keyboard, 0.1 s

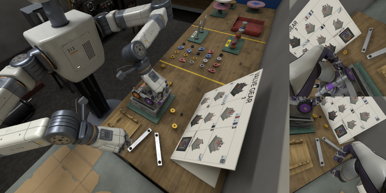R -130 521 170, -1 100 0, 100 1 5, 24, tips 15 28 124, 23 66 125, 6 67 125, -10 40 66, -21 39 60. L 14 510 366, 0 100 0, -80 0 60, 5, tips 15 -36 124, 24 -55 125, 6 -56 125, -10 -41 61, -21 -40 55. Camera 657, -5 80 60, 100 6 0

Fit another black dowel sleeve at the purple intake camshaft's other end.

L> x5 thumb 0 1 0
